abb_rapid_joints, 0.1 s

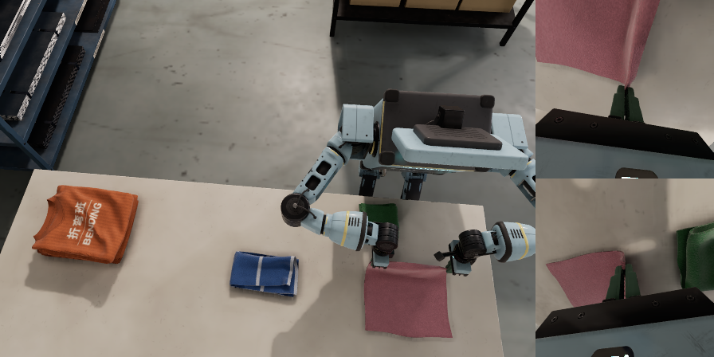R joints 108 38 -88 121 -104 91 -7, 432 -133 898, 12 -1 -99, -99 0 -12, 5. L joints 117 38 -97 122 80 -83 -6, 432 134 899, 12 0 -99, -99 1 -12, 4. Torso joints 409. Base. Camera 897 -434 2418, -45 -7 -89, -10 99 -3
T_ROB_R: MoveAbsJ [108.3,37.8,-87.7,121.3,-103.8,90.9,-6.8], vmax, fine, tool0;
T_ROB_R: g_MoveTo 4.9;
T_ROB_L: MoveAbsJ [116.8,38.3,-97.0,121.6,79.7,-83.0,-6.3], vmax, fine, tool0;
T_ROB_L: g_MoveTo 3.9;
Set_torso [408.7];
Set_base [0.0,0.0,0.0];

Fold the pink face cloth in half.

T_ROB_R: MoveAbsJ [110.2,36.2,-85.6,113.9,-98.7,92.4,-12.7], vmax, fine, tool0;
T_ROB_R: g_MoveTo 6.2;
T_ROB_L: MoveAbsJ [118.1,36.9,-94.9,114.2,85.3,-84.7,-12.9], vmax, fine, tool0;
T_ROB_L: g_MoveTo 0.0;
